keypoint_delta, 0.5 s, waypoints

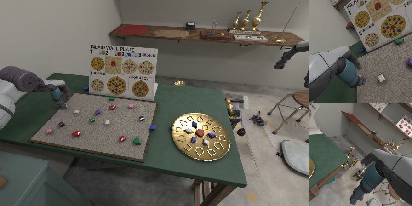R 552 293 500, 0 100 0, -11 0 99, 119, tips 21 -13 152, 30 130 154, 6 130 155. L -482 506 577, 0 100 4, 1 4 -100, 17, tips 21 -32 153, 23 -84 155, 9 -55 93. Base. Camera 1433, 0 67 74, 100 0 0

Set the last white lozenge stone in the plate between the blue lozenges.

R500500500500500500500500500t500500500 L470515505499500504496501495t500500500i500500500m500500500 B500500500
